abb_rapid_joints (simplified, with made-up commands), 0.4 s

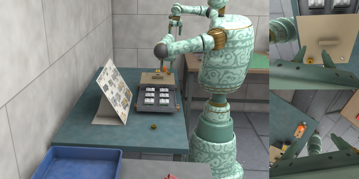R joints 125 71 -111 105 -118 117 -156, 420 -398 309, 1 0 -100, -50 -87 -1, 110. L joints 82 28 -89 117 114 -110 -146, 367 72 157, 0 0 -100, 100 0 0, 54. Torso joints 398. Base. Camera -67 1894 792, 32 -86 -39, -94 -35 0
T_ROB_R: MoveAbsJ [125.4,71.4,-111.3,105.2,-117.7,116.6,-156.5], v10, fine, tool0;
T_ROB_R: g_MoveTo 110.0;
T_ROB_L: MoveAbsJ [82.4,27.6,-89.2,116.6,113.6,-109.8,-145.7], v10, fine, tool0;
T_ROB_L: g_MoveTo 53.6;
Set_torso [398.4];
Set_base [0.0,0.0,0.0];

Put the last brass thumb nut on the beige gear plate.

T_ROB_R: MoveAbsJ [125.5,71.4,-111.3,105.3,-117.8,116.6,-156.5], v10, fine, tool0;
T_ROB_L: MoveAbsJ [81.4,45.6,-89.3,124.6,111.4,-106.7,-138.9], v300, fine, tool0;
Set_base [0.0,-0.1,0.0];
